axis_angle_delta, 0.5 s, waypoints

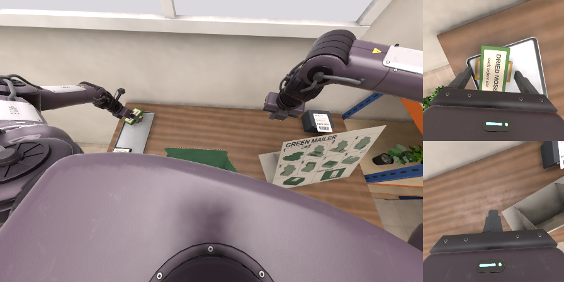R 482 -119 1099, 24 0 -97, 0 -100 0, 0. L 442 607 850, 25 -5 -97, -19 -98 0, 98. Base. Camera 114 20 1558, 40 12 -91, 28 -96 0

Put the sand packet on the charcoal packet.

right position: 0.0 0.0 0.0; gripper: 0.0
left position: 0.0 0.0 0.0; rotation: -0.77 0.63 -0.03 0.2; gripper: 8.9
base: 0.0 0.0 0.0
